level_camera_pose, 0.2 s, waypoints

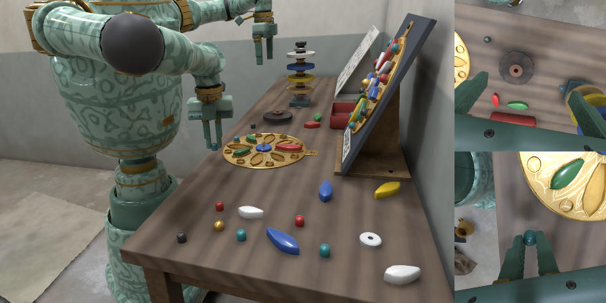R -61 316 769, -1 100 -1, 100 1 -7, 16. L 122 167 1165, 1 100 0, 40 0 92, 110. Base. Camera 388, -3 41 91, 100 8 0
R485579442499600499600501493016 L530542541501600500540500592110 B500500500

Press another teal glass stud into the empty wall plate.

R490580455499600500600501494008 L530542541500600500540500592110
